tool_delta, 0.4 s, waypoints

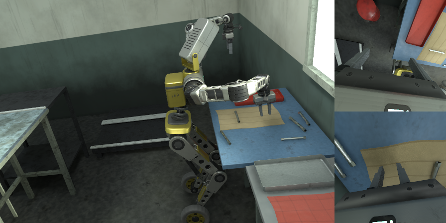R 440 838 1448, 8 100 1, -100 8 -5, 35. L 343 588 1935, 0 100 0, -5 0 -100, 110. Base. Camera 897, -7 46 89, 99 15 0

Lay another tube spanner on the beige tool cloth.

R588367514509501489500 L500500500 B500500500
